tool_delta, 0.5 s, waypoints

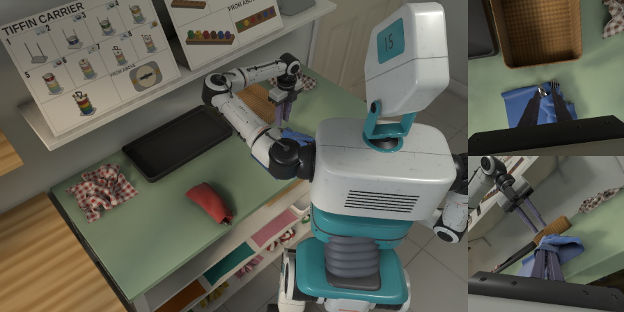R 278 1130 1081, -77 -2 64, 44 71 55, 6. L 190 1072 1166, 0 100 0, 76 0 65, 30. Base. Camera 1942, 0 74 67, 100 0 0

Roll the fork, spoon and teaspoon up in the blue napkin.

R498498500500500457499 L500500500 B500500500
